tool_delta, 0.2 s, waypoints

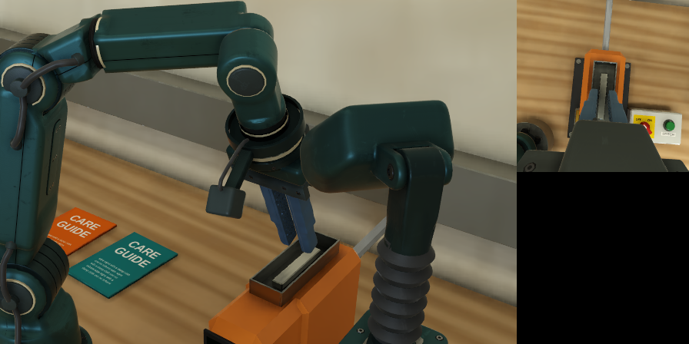R 49 377 581, 23 91 33, 82 0 -57, 15. Camera 623, 1 46 89, 100 -2 0

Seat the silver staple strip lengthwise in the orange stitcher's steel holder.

R497475466500501500530
